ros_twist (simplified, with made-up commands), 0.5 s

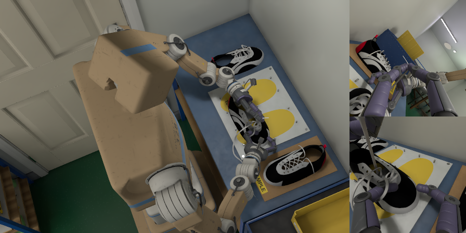R 434 -42 44, 62 62 -47, 65 -75 -13, 36, tips 0 -27 130, 0 25 131. L 421 -22 172, 17 -98 11, -57 -1 82, 0, tips 0 6 147, 0 -5 147. Base. Camera 51 -579 1660, 5 43 -90, 92 -37 -12

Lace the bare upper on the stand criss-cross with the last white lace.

right_twist: {linear: {x: -0.002, y: 0.001, z: 0.001}, angular: {x: 0.00, y: 0.00, z: 0.00}}
right_gripper: {position: 0.036}
right_thumb: {thumb_x: 0.000, thumb_y: 0.003, thumb_z: -0.001}
right_index: {index_x: 0.000, index_y: 0.000, index_z: 0.000}
left_twist: {linear: {x: -0.006, y: 0.004, z: 0.004}, angular: {x: 0.02, y: 0.01, z: -0.01}}
left_gripper: {position: 0.000}
left_thumb: {thumb_x: 0.000, thumb_y: 0.000, thumb_z: 0.000}
left_index: {index_x: 0.000, index_y: 0.000, index_z: 0.000}
cmd_vel: {linear: {x: 0.000, y: 0.000}, angular: {z: 0.002}}
